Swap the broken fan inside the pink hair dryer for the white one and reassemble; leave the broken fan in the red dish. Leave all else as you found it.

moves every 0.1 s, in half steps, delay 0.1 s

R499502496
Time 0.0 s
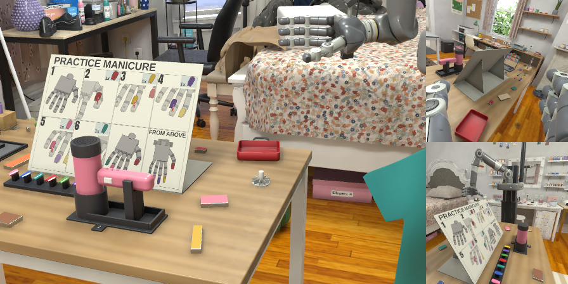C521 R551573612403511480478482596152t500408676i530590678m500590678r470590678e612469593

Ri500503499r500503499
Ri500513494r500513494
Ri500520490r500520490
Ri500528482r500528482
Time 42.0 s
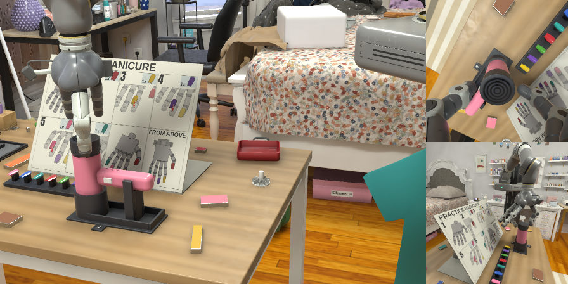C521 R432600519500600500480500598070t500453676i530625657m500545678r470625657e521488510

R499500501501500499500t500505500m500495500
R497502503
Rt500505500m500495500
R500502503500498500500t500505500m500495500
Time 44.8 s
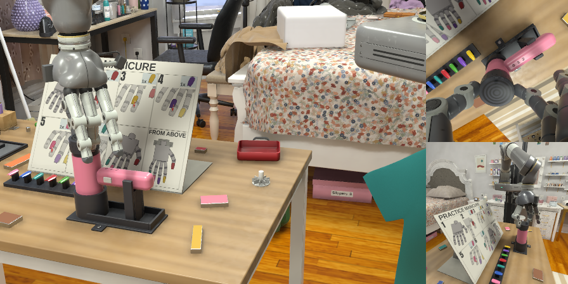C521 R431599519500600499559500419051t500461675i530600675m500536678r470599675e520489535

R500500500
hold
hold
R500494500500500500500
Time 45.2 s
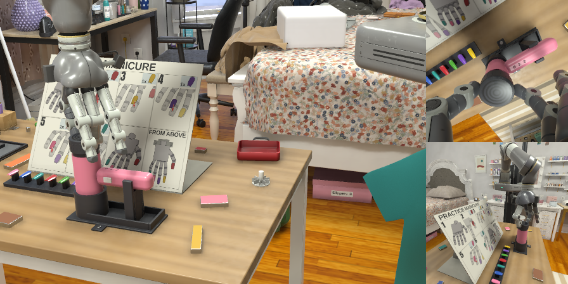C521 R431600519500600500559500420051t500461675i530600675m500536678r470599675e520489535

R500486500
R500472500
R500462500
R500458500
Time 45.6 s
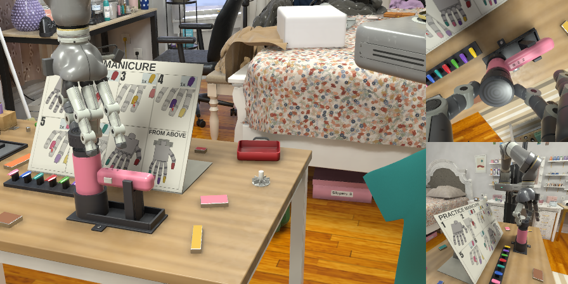C521 R431594519500600500560500420051t500461675i530600675m500536678r470599675e521485535

R500462500
R500470500
R501482501
R500490500
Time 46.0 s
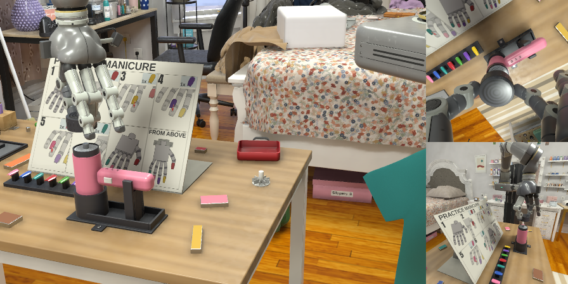C521 R431587520500600500560500420051t500461675i530600675m500536678r470599675e522482535

R500496500
hold
hold
R509502497t500523494i500498500m500465488r500499500
R520508495500502500500t500519495m500470491e507482496
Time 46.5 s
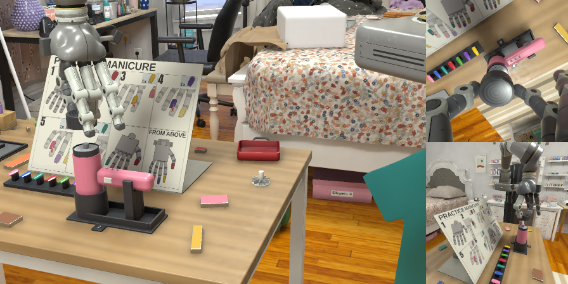C521 R431587519500600500560500420051t500461675i530600675m500536678r470599675e523481535

R536514491500504500500t500517497i500498501m500474493r500498500
R551518485500506500500t500515497i500497501m500477494r500497501
R570524481500508500500t500513498m500479495r500497501
R586530477500510500500t500513497m500481495
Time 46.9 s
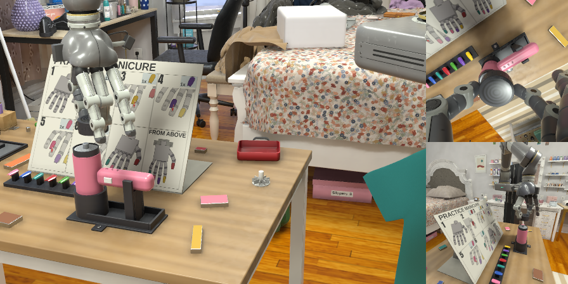C521 R441591517500600500556500417052t500461676i530596676m500536678r470596675e527473535

R593534476500510500500t500512498m500482496
R596536476499510499500
R596536476499510499500t500511498m500483496
R596536476501510499500
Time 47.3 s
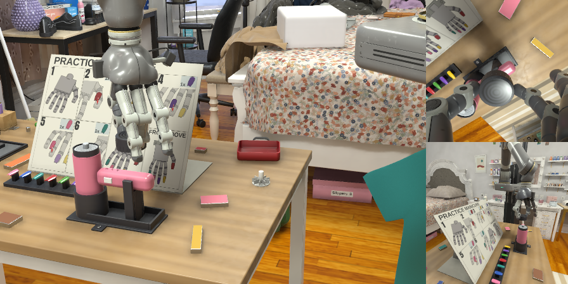C521 R461599512499600500550500413053t500460676i530595676m500536678r470595676e533463534

R596534473501510499500m500484496
R594534472499510499500
R594536475499510499500
R593538476499510499500
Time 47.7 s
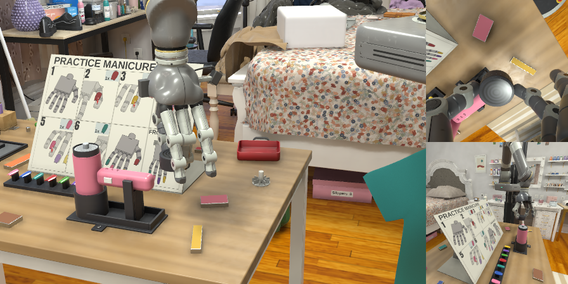C521 R483607506499600500542500409053t500460676i530595676m500536678r470595676e537458529

R586544477500510497500
R574550480501508499500t500510498
R557560485500506500500
R540566490500504500500
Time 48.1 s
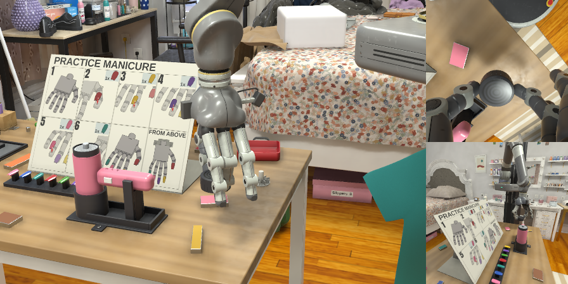C521 R501617502500600500536500407053t500460676i530595676m500536678r470595676e536459521

R523568495
R509566497
R503552500
R501534499
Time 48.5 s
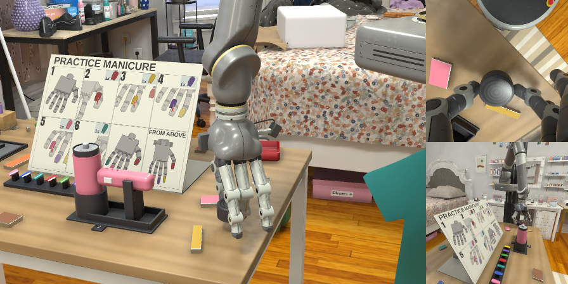C521 R505632501500600500535500406053t500460676i530595676m500536678r470595676e529469515

R500520500
R501512501
hold
hold
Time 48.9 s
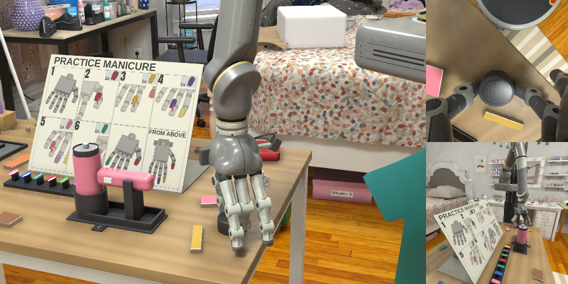C521 R505636501500600500535500406053t500460676i530595676m500536678r470595676e528472514

hold
Rt500505499m500492498
Rt500501500m500499500
Rt500498500m500501500
R500498500t500497500m500502500
R500490500t500496500m500503500
R500480500t500493500i500509496m500507500r500508496
R500464500t500495500i500519490r500516491
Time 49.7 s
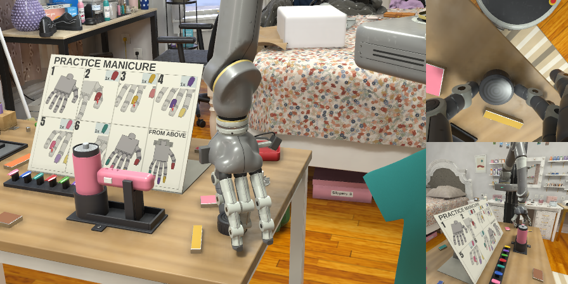C521 R505634501500600500535500406062t500456676i530596675m500541678r470596675e529470514

R500454500i500520489r500517491e524462511
R500458500i500517489r500516490e521466508
R501472499i500512491r500514490e515478508
R500488500r500511491e507490504
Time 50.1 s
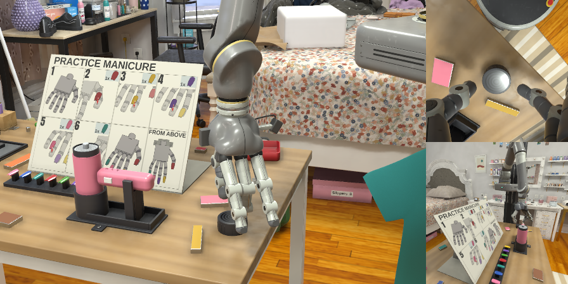C521 R505625501500600500535500406069t500453676i530619662m500545678r470616664e533463516

Ri500506495
R500500500r500504496
hold
Ri500502498
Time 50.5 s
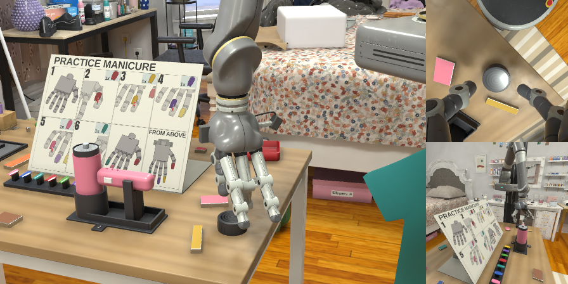C521 R505625501500600500535500406069t500453676i530623659m500545678r470624657e534463516

hold
Rt500497501m500503501
Rt500487504i500503497m500514503
Rt500470504m500526503
Rt500460500m500538500
Rt500467497
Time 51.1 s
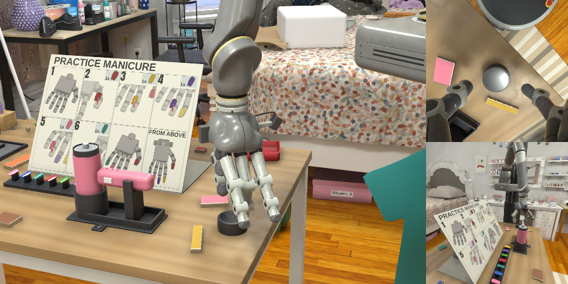C521 R505625501500600500535500406094t500441679i530623659m500558681r470624657e534463516

Rm500520497
Rt500491497
hold
hold
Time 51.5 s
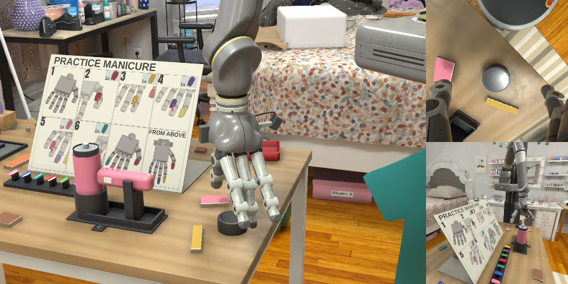C521 R505625501500600500535500406152t500409677i530623659m500590679r470624657e534463516

R500484500t500507499i500502498m500492499
R500466500t500511500m500488500
R500440500t500511499m500490499
R501420501t500509499m500490499
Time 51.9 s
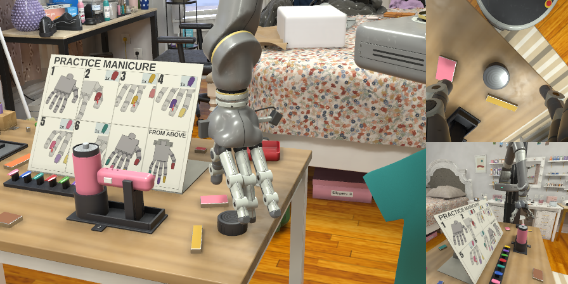C521 R505620501500600500535500406140t500416677i530622660m500580679r470624657e538457519

R500408500t500508499m500489499
R500412500t500507500m500488500
R500434500t500507500m500488500
R500458500499508499500t500507500m500487500
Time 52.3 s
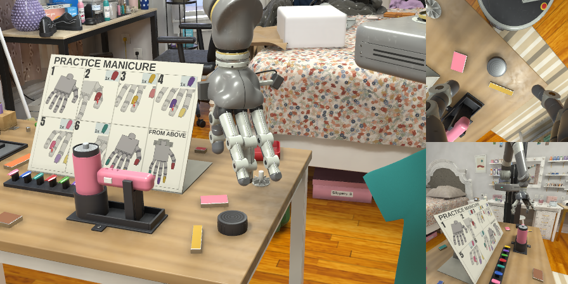C521 R505603501499600500535500406121t500425676i530622660m500569678r470624657e548447524

R500480500499542499500t500507500m500488500
R500496500500576497500t500508500m500488500
R499500499501590499500t500508500m500488499e507496461
R499500499500594500500t500509500m500488494
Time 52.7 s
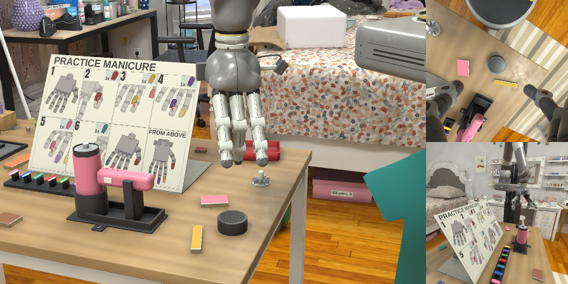C521 R505597501500600500495500400096t500433676i530622660m500553678r470624657e552443520

R500500500500594500500t500510500m500488489
R501500501500592500500t500510500m500487484
R500500500500592500500t500510500m500489488
R500500500500586500500t500509499m500489493
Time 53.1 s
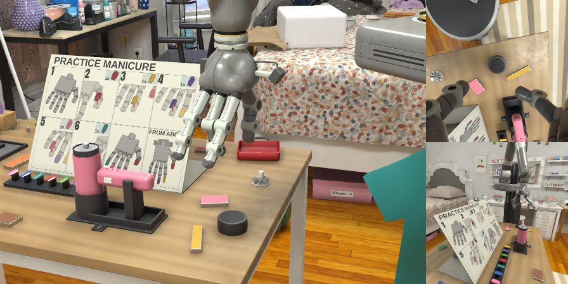C521 R505597501500600500430500429069t500443676i530622660m500536664r470624657e554443513

R496498501499554501500t500511493m500490498
R489498505500522503500t500512488m500494499
R477496508498512504500t500512484m500495499
R467496509496516504500t500512487m500498500
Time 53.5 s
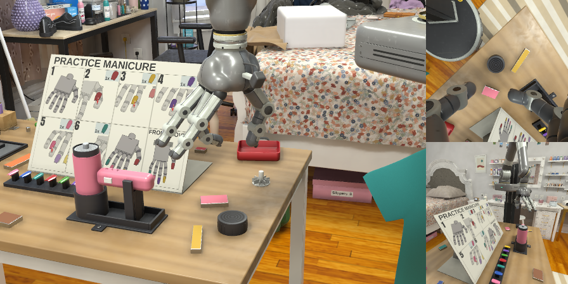C521 R503597502499600500409499459045t500458668i530622660m500526660r470624657e554443512

R456496514493522504500t500510492
R446494518491528505500t500507497
R440492521491532508500t500506500e487508515
R439490519491532508500t500505501e485510514
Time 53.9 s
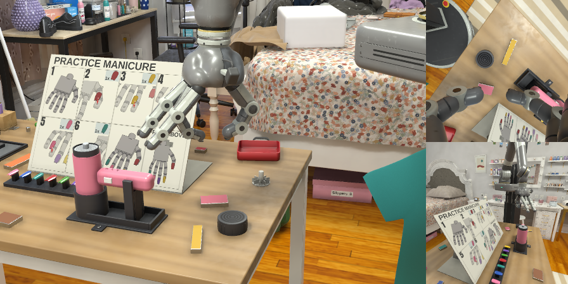C521 R492596505494600495403493477032t500469657i530622660m500524660r470624657e551445515

R439492519488532508500t500504500m500498499e484512521
R437492521487532507500t500504499i500501499m500495498r500498502
R436492522487532507500t500500499i500503497m500499500r500501500
R437492518489534505500t500502499i500502499m500497499r500498502
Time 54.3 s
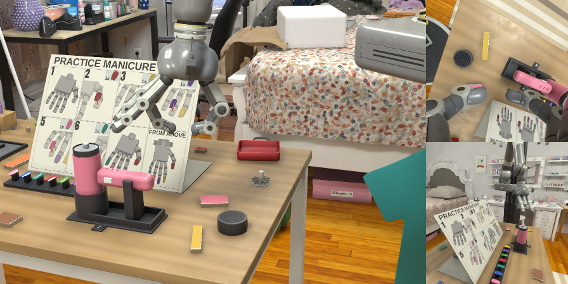C521 R479594508488599490401488500026t500473657i530621660m500522659r470624657e548447518

R439492519487534504500t500500501i500505496m500503501r500501500
R437492521486532505500
R437492521486532505500t500500501i500502498
R437492521486532505500
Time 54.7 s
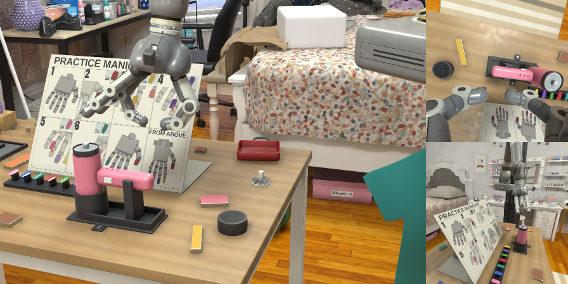C521 R463592513481597483405487530026t500474658i530625657m500523660r470624657e542452524

R439492519484532504500
R437492521484532504500
R437492521483530502500
R439494519483530502500
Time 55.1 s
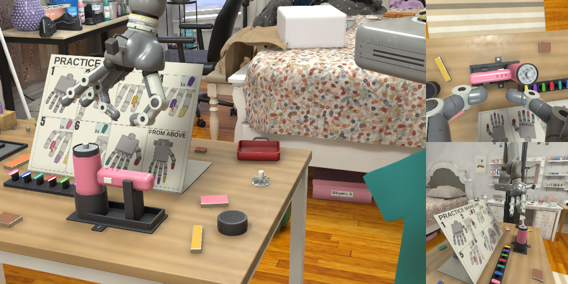C521 R451591516476594478415490551026t500474658i530624657m500524660r470625657e538456527

R441498517484528504500
R449502515486526502500
R460506513487520501500
R469508510490514501500
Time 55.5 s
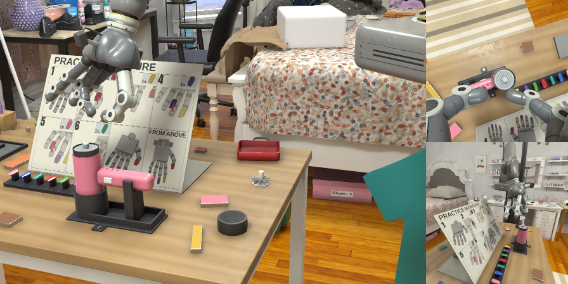C521 R436590520469591472429498570026t500474658i530624657m500524660r470625657e532464532

R481508507496508501500
R491508503499504501500
R497504500499502501500
hold
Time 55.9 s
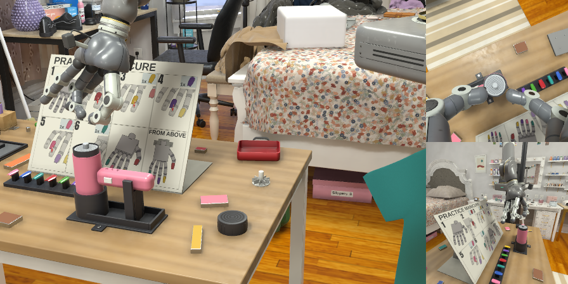C521 R433592521468590471433500574026t500474658i530624657m500524660r470625657e531467533

hold
R501500499
hold
hold
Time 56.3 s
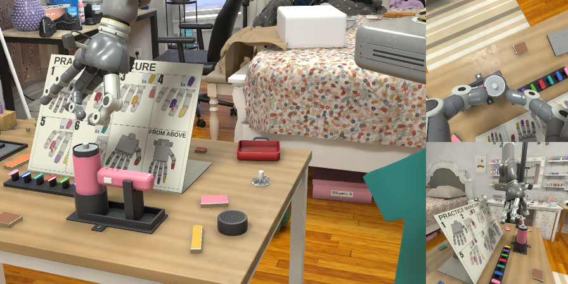C521 R433592521468590471433500574026t500474658i530624657m500524660r470625657e531467533

R499508499t500502500m500499500
R499518496t500504499i500497503m500496499r500497503
R496530493t500501500i500501500m500499500r500500499
R493538493t500502499i500498502m500497499r500498502
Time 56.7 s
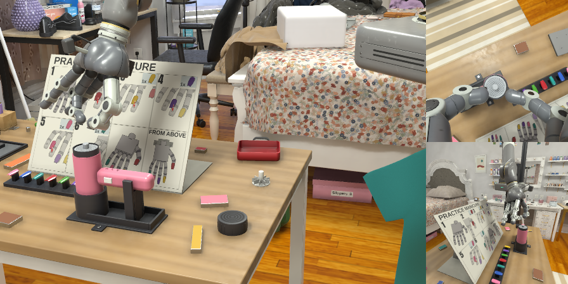C521 R432596520468590471433500574022t500476658i530624658m500522659r470624658e529469533

R495538494t500499500i500501499m500499500r500501499
R497530497t500502499i500499501m500496499r500501499
R500520500t500501501i500502498m500500501r500503497
R500512500t500501500i500501499m500498500r500502498
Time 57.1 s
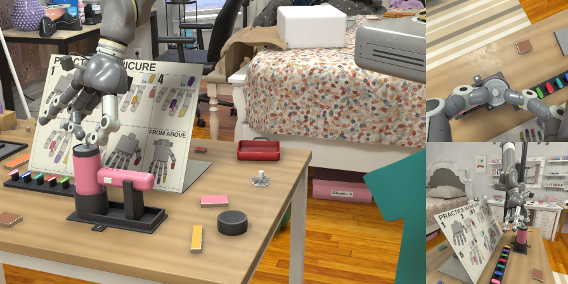C521 R431603519468590471433500574019t500477657i530623659m500519659r470621660e526474534

Rt500502501i500502498m500498501r500503497
Rt500505500m500496500
Rm500496500
Rt500505500m500495500
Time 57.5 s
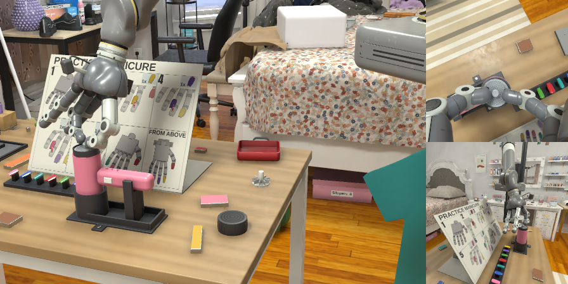C521 R431604519468590471433500574013t500480658i530622659m500516660r470621661e526474534

Rt500504500m500496500
Rt500504500m500496500r500504496
Rt500504500m500495500
Rt500501500m500499501
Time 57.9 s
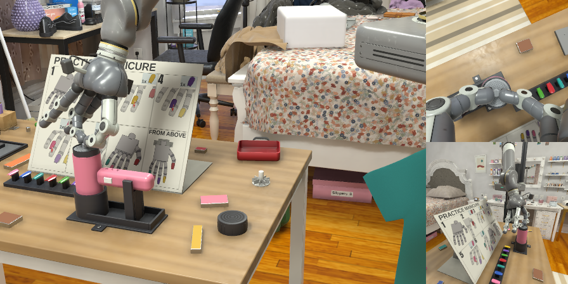C521 R431604519468590471433500574006t500484658i530622659m500513660r470620661e526474534

Rt500500499i500502498m500498499r500504497
Rt500501498i500499501m500496497r500501499
Ri500497502r500498501
Rt500504498i500496503m500495497r500495504
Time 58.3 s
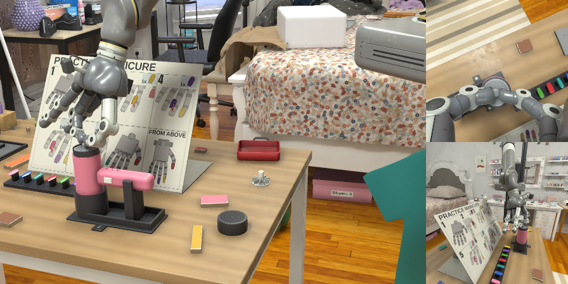C521 R431603519468590471433500574005t500484658i530619662m500512660r470620661e526474534

Ri500495504m500494497r500492506
R500496500i500492506m500495498r500492506
R501490499t500503499i500492506m500496499r500492506
R507478499i500495503r500493504
R516470499500498500500i500498501m500496498
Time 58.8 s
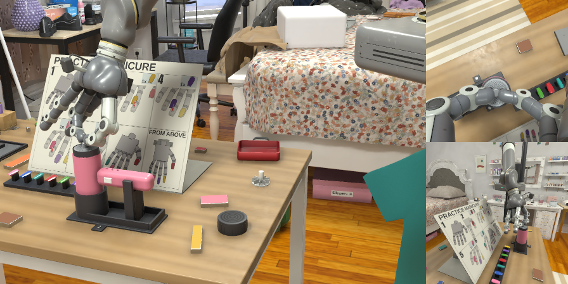C521 R431602519468590471433500574004t500484658i530611668m500512660r470611668e527472533

R530468497500494500500i500499501r500498501
R547470492501490499500i500497502r500499500
R567476489501486499500i500497501
R584484487501482499500i500500499r500499501e536452512
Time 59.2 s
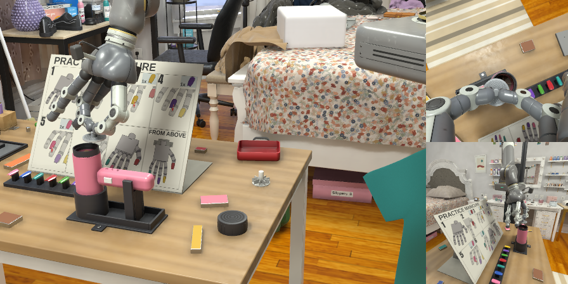C521 R440595518469590470429500571004t500484658i530609669m500512660r470607670e534463535

R594494486501480499500i500498501m500495497r500498501e538456517
R600498483500478497500t500503498i500495503m500494497r500496503e539460521
R602500483499478499500t500504498i500492504m500493496r500493504e539464524
R602502483499480499500i500492504r500492504e537468525
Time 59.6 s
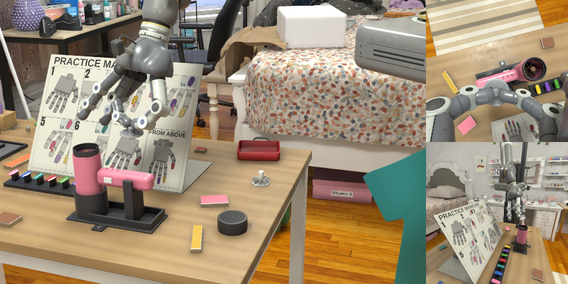C521 R461594515474590466419499559004t500484658i530605671m500512660r470604671e543453540

R600506483500480497500t500505497i500493504m500492495
R594514486500480497500i500495503r500495502
R587528487499482499500i500496502
R582542488497482497500i500497501r500498501
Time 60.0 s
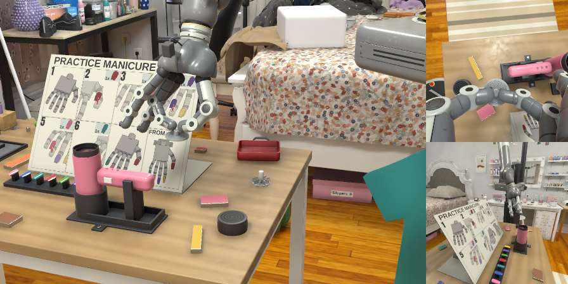C521 R483596512480591463411499546004t500484658i530597675m500512660r470597675e549449547

R574558488499484499500
R564570489497486500500
R555578492497488500500
R547578494499490499500
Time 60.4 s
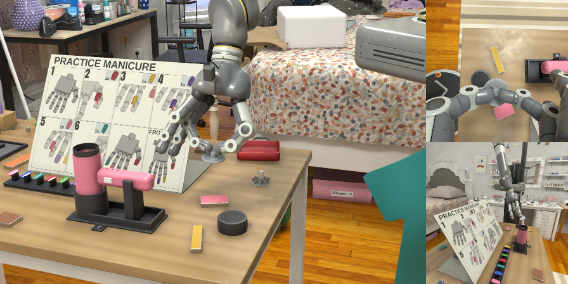C521 R499610509484590459407500536004t500484658i530594676m500512660r470595676e544460562

R538568494499494499500
R526554495500496500500
R513536499
R506522500t500504498m500494497r500499501
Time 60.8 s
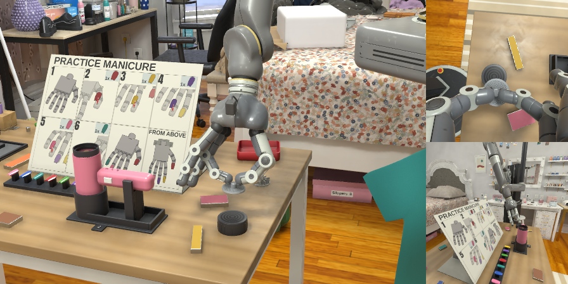C521 R506624508487590458405501531004t500484658i530594676m500512660r470595676e540473571

R503512500i500501500m500495497r500501500
Rt500503499i500505498m500496498r500505498
Ri500508496r500508496
Ri500508496r500508496
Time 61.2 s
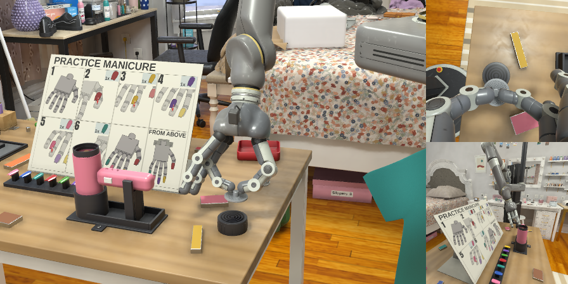C521 R506626508487590458405500531004t500484658i530597675m500512660r470598675e539475573

R500500497i500507496r500506496
R499504493
R495508486i500503498r500503498
R492514474
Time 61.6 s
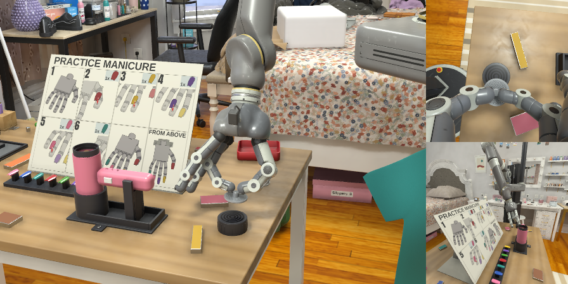C521 R506627507487590458405500531004t500484659i530605671m500512660r470605671e538476572

R491520470
R492522474
R496520484
R499514493
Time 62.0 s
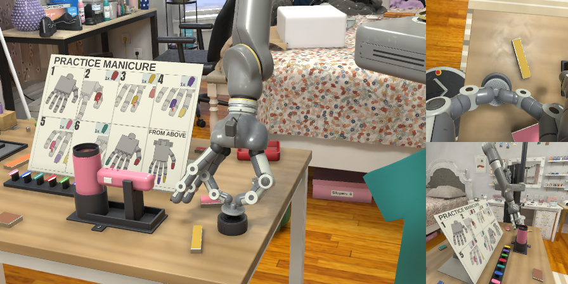C521 R504631501487590458405501531004t500484659i530606670m500512660r470607670e534481570

R500508497
R500504500
hold
hold
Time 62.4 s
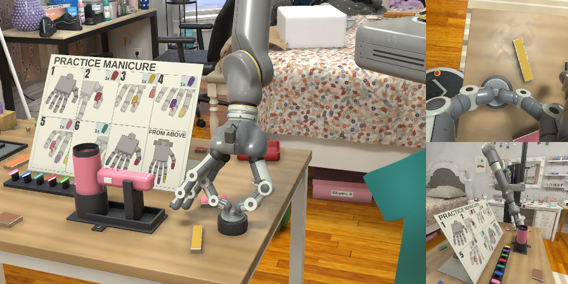C521 R505633501487590458405500531004t500484659i530606670m500512660r470607670e534483571

R500500500499498501500t500502499i500501500m500497499
Rt500501500m500499500
Rt500499500i500499500m500501500
Rt500497500i500499500m500502500
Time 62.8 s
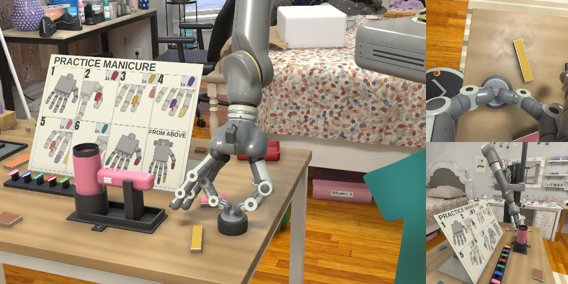C521 R505633501487590458405500530004t500484659i530607670m500512660r470607670e534484572

R500492500t500496500m500504500
R500482500t500493500i500508495m500508500r500507495
R500470500i500511493r500512492
R500464500t500496499i500512492r500512491
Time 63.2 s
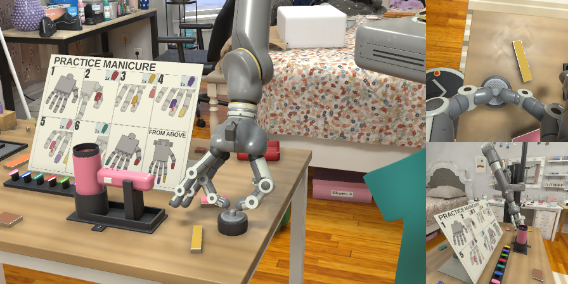C521 R504630501487590458405500530014t500479659i530610668m500517660r470610668e535479570

R500470500t500499499i500510492r500510493
R500480500i500508494r500507494
R500490500i500506495r500505496
hold
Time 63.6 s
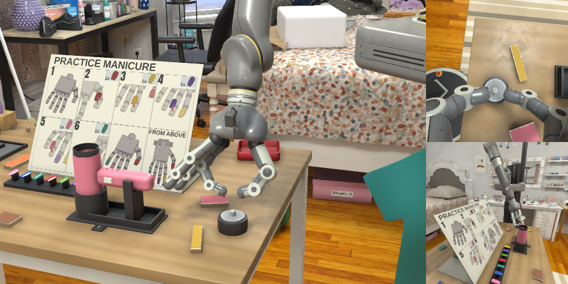C521 R504624501486590458405500530019t500477658i530623659m500520660r470622659e537474568

Rr500502499
Ri500501499
Rt500500501m500501500
Rt500492508i500496504m500508507r500495504
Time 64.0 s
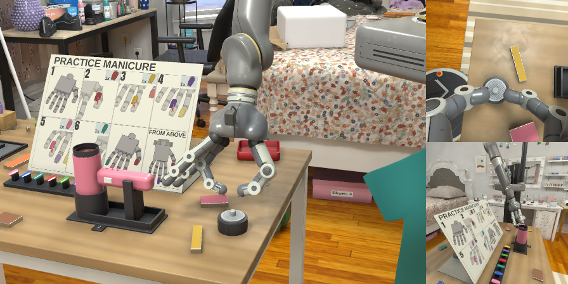C521 R504624501487590458405500530020t500477658i530624657m500520660r470625657e537474568

Rt500473519i500485512m500530518r500485512
Rt500447520i500475517m500548519r500478515
Rt500444512i500472517m500555511r500474516
Rt500453501i500479511r500479511
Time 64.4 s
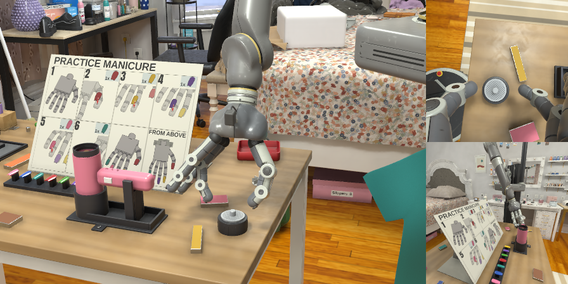C521 R504624501487590458405500530108t500434680i530602673m500566681r470604672e537474568

Rm500519498r500487506
Rm500511498
Rm500507498r500497501
R501498499t500502499i500495500m500499498r500494500
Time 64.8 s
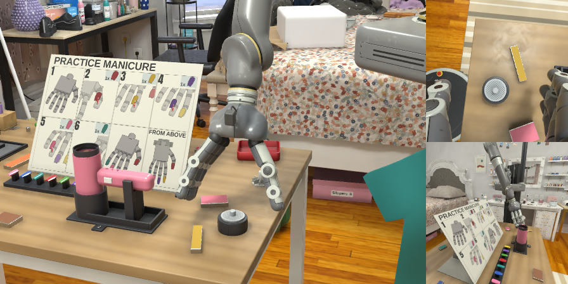C521 R504624501487590458405500530152t500408677i530591678m500589679r470591678e537474568

R501490499t500511499i500487500m500490499r500487500
R500478500m500489499r500488500
R500458500t500510499i500490499m500489500r500488500
R500440500t500508499i500490499m500488500r500488500
